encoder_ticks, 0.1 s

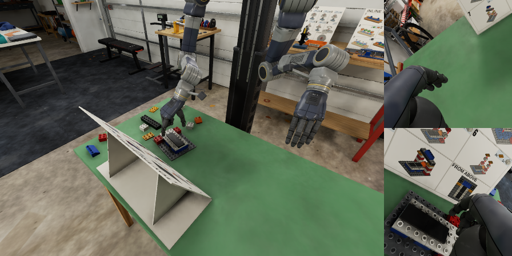R joints 16 14 -60 89 -20 -76 60, 456 -41 67, 0 0 -100, 97 -22 0, 61, tips 15 -6 124, 15 98 125, 6 43 74, -10 40 66, -21 39 60. L joints 24 -14 32 125 33 -86 -41, 289 371 164, 0 0 -100, -99 -11 0, 96, tips 15 12 123, 21 -106 124, 4 -106 125, -13 -107 122, -28 -104 102. Torso joints 661. Base. Camera 855 416 563, -58 -51 -63, -65 76 -2
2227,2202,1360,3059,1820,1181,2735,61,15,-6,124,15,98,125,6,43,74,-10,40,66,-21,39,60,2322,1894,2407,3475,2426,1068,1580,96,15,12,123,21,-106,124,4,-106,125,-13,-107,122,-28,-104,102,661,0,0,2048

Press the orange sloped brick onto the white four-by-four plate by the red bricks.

2242,2081,1348,3147,1701,1126,2771,43,15,8,125,15,87,125,6,44,74,-10,40,66,-21,39,60,2322,1893,2407,3475,2428,1068,1579,96,15,12,123,21,-106,124,4,-106,125,-13,-107,122,-28,-104,102,661,0,0,2048
